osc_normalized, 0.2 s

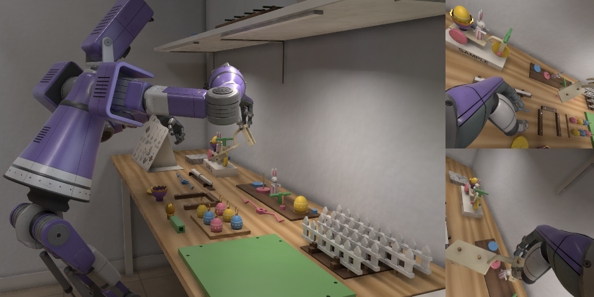R 511 -280 291, 10 -10 -99, 98 17 9, 21, tips 14 29 124, 25 64 125, 5 65 125, -10 43 56. L 515 114 214, -58 -69 -43, -76 27 60, 25, tips 15 -27 124, 21 -67 126, 4 -67 125, -12 -68 122. Base. Camera -693 -1308 476, 72 68 -17, 69 -73 0

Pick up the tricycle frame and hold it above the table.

[0.045, 0.218, -0.013, -0.018, -0.003, 0.231, 0.87, 0.000, 0.000, 0.000, 0.000, 0.000, 0.000, 0.000, 0.000, 0.000, 0.000, 0.000, 0.000, 0.142, -0.152, -0.003, -0.009, 0.209, 0.076, 0.46, 0.000, 0.000, 0.000, 0.000, 0.000, 0.000, 0.000, 0.000, 0.000, 0.000, 0.000, 0.000, 0.000, 0.000, 0.000]
